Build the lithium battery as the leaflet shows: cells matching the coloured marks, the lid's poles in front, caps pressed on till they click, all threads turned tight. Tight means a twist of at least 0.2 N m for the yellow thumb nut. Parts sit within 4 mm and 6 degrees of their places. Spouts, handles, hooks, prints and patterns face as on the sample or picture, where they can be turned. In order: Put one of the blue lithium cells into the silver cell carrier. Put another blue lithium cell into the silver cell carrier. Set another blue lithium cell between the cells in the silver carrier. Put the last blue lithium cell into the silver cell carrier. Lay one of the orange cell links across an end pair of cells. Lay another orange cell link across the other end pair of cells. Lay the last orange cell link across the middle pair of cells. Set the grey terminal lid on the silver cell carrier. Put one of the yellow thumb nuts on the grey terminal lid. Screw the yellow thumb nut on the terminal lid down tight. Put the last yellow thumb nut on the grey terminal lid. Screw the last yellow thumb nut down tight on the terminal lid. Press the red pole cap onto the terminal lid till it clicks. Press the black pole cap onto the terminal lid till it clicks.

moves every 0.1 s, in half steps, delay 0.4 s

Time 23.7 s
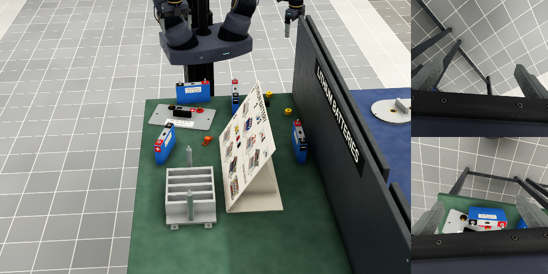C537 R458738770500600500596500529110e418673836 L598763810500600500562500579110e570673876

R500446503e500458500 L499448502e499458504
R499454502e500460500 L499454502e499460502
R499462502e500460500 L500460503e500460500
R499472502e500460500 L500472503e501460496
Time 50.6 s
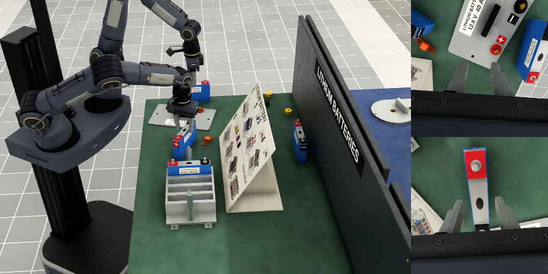C537 R468785640500600500408500539047e414692594 L477761691500600500488500599033e417656711

hold
R496498499500502500460
R496498499500502500460
R498498499500500500460
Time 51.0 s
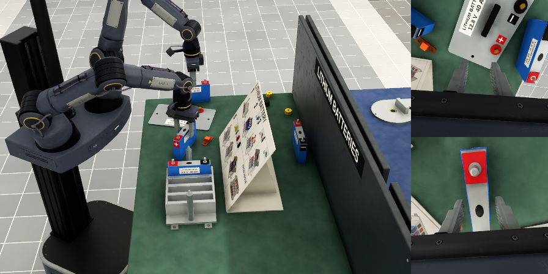C537 R468788640500600500408500539047e415693595 L477761691500600500488500599033e417656711

R498498499500500500460
hold
hold
hold
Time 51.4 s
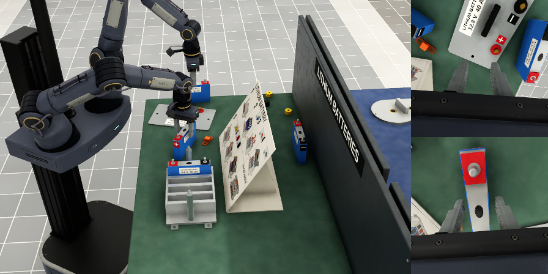C537 R468788640500600500408500540033e415693595 L477761691500600500488500599033e417656711

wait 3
R497488500
R497472500
R497442500
R499412502e480468493
R500384500e474462491
R500378494500502497500
